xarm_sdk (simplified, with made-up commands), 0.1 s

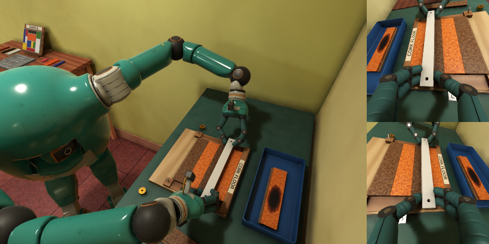R 463 350 32, -26 71 -65, 83 51 22, 22, tips 0 -20 145, 12 18 146, -12 20 146. L 342 539 31, 50 -50 -71, -82 -54 -20, 22, tips 0 19 145, 12 -18 146, -12 -20 146. Base. Camera 700 172 585, -66 34 -68, 49 87 -5
right.set_servo_cartesian([462.9, 349.9, 32.4, 161.2, -46.4, 135.2])
right.set_gripper_position(145)
right.move_thumb(0.0, -19.6, 145.1)
right.move_index(11.5, 18.5, 146.2)
right.move_middle(-11.5, 19.6, 146.3)
left.set_servo_cartesian([341.6, 538.8, 31.5, -164.5, -42.7, -66.9])
left.set_gripper_position(145)
left.move_thumb(0.0, 19.4, 145.1)
left.move_index(11.5, -18.5, 146.0)
left.move_middle(-11.5, -19.9, 146.4)
base.move(0.0, 0.0, 0.0)

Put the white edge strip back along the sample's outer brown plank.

right.set_servo_cartesian([462.9, 349.9, 32.6, 161.2, -46.4, 135.2])
right.set_gripper_position(111)
right.move_thumb(0.0, -15.6, 144.1)
right.move_index(11.5, 15.5, 145.2)
right.move_middle(-11.5, 15.6, 145.3)
left.set_servo_cartesian([341.5, 538.9, 31.6, -164.4, -42.6, -67.1])
left.set_gripper_position(113)
left.move_thumb(0.0, 15.4, 144.1)
left.move_index(11.5, -16.5, 146.0)
left.move_middle(-11.5, -15.9, 145.4)
base.move(0.1, 0.1, 0.0)
